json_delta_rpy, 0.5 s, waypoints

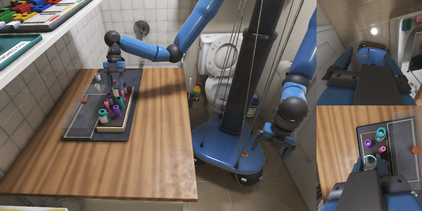R 528 -542 164, 45 22 -87, 44 -90 0, 41. L 510 150 55, 0 0 -100, 0 -100 0, 94. Camera 1078 -10 683, -66 -37 -66, -46 89 -4

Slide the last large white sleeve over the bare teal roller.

{"right": {"position": {"x": 7.2, "y": 5.9, "z": -6.5}, "rotation": {"roll": 0.0, "pitch": 0.0, "yaw": 3.8}, "grip": 0.40}, "left": {"rotation": {"roll": 0.0, "pitch": 0.0, "yaw": 0.1}}}
